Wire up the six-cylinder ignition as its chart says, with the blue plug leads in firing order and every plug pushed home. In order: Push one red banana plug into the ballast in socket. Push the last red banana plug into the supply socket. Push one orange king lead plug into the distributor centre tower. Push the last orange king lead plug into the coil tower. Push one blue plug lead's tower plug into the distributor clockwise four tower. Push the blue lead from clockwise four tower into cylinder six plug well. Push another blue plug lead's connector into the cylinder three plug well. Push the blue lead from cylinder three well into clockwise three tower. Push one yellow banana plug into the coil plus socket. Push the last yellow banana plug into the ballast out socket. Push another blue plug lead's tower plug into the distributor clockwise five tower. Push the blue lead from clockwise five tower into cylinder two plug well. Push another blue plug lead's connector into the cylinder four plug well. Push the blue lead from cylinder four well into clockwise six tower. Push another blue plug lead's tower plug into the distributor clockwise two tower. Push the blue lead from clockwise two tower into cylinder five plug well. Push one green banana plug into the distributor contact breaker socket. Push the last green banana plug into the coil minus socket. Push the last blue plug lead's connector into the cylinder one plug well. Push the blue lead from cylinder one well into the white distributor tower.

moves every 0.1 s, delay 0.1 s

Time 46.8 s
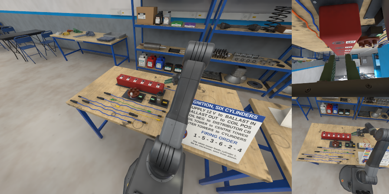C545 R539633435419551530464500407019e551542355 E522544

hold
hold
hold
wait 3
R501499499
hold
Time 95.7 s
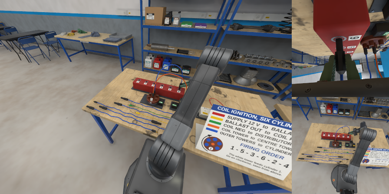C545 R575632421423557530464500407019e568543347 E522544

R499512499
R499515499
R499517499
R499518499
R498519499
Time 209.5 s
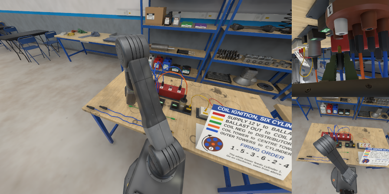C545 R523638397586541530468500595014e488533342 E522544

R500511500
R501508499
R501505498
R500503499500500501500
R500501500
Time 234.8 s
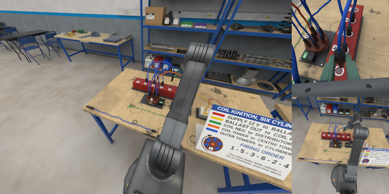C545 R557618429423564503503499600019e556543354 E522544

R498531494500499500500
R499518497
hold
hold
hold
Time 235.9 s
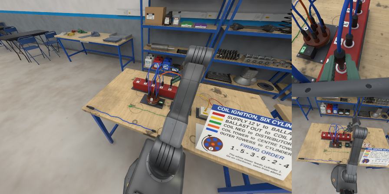C545 R557626428423564502502499600019e556545356 E522544

R500499499
hold
hold
R499504500
R499509500500499501500
R500511500
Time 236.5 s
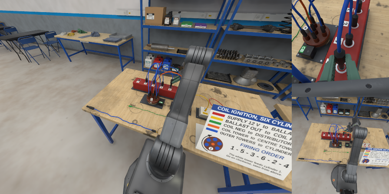C545 R557628428423563502502499600019e557547357 E522544

R500509500
hold
R499501499
hold
hold
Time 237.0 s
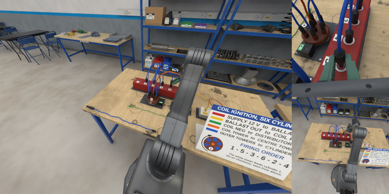C545 R557631428423563501501499600019e557548358 E522544

hold
R499506499
R499512499
R500515500
R499516500
R499518500
R499520500
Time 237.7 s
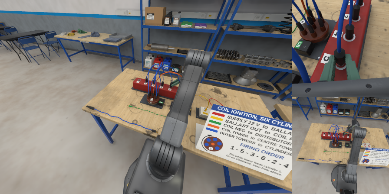C545 R557636428422562501501499600019e559551361 E522544

R499515500
hold
hold
R500504500500500499500
R500500499500500500515
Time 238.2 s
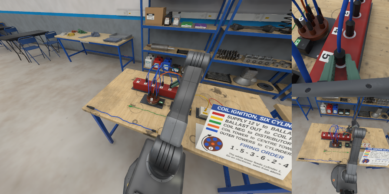C545 R557639429422562501501499600019e559552361 E522544

R500499499500500500508
hold
hold
R499499498
hold
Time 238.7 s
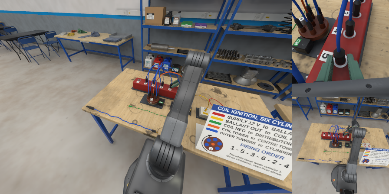C545 R557639428422562501500499600027e559552361 E522544

R500497500
R507488502
R513476506
R512465512500500497500
R506458516500500494500
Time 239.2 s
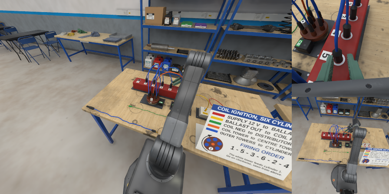C545 R561629431423563501500499600027e559551360 E522544

R500455516500500491500
R496454513501500489500
R492455508501500488500
R490455504500500487500
R487457499500500486500
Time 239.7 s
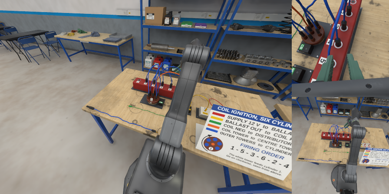C545 R559605437438578501500499600027e551543356 E522544

R484459494500501485500
R482461488501501484500
R481465483501500484500
R480471478500500484500
R479476474500500484500
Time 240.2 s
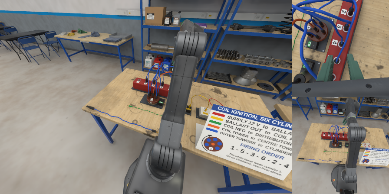C545 R550585430463593503501497600027e536528342 E522544

R479481470501500484500
R479486467501500484500
R479492464500501484500
R480497462499501484500
R481503461499501484500
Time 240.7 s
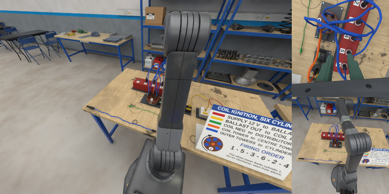C545 R539579413493600504501496600027e524515320 E522544

R483508461499502484500
R484513461499503484500
R486517461499503484500
R488522463499504485500
R489526465498505486500
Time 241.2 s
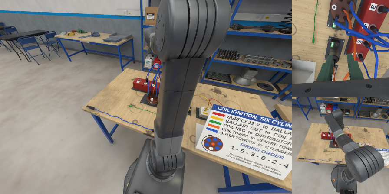C545 R531587392523597503505496600027e519510301 E522544

R491529467497505486500
R493532469497505486500
R495535471497505486500
R497537473497505486500
R499539476497506487500
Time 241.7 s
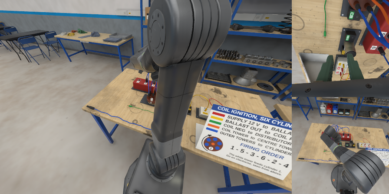C545 R527606375549587495514498599027e515510300 E522544

R501541479497506487500
R504542482496506487500
R506542484496506488500
R508543487496506488500
R510543489496506488500
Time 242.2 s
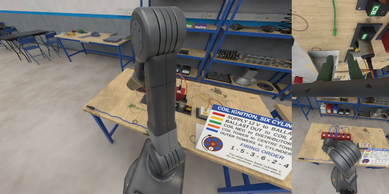C545 R530629366567572483525500597027e504516319 E522544

R511541492496506488500
R513538493496506489500
R514533494498505493500
R513527495499504497500
R507515496
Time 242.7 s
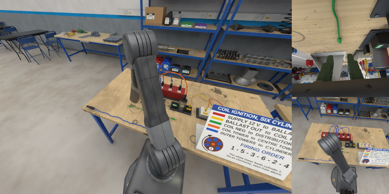C545 R536648363576559472535500594027e495531342 E522544

R502504498
hold
hold
R501500499
hold
R505503497
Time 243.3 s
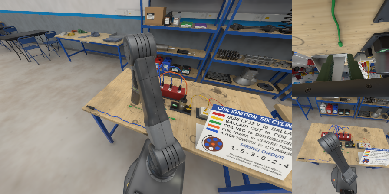C545 R537650362576559472535500594027e495531343 E522544

R513508495
R520514492
R525518490500499500500
R525518489
R523517490
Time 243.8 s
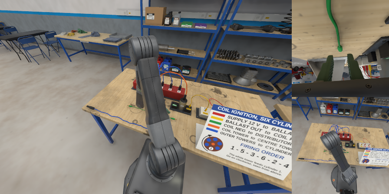C545 R547657358576558472534500594027e499536350 E522544

R519514492
R514510494
R509506496
hold
hold
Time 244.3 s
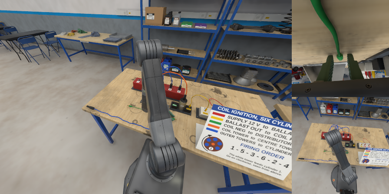C545 R554663356576559472534500594027e503539356 E522544

hold
R500500499500500500473
hold
hold
hold
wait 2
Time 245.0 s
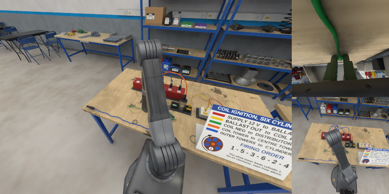C545 R554663356576559472534500594011e503539356 E522544

R500497500
R499493500
R498487500
R496479501
R496481500
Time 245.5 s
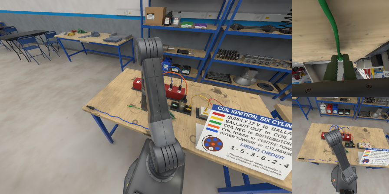C545 R553657357576559472534500594011e503535350 E522544

R498490499
hold
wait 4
R501500499
hold
R501500499
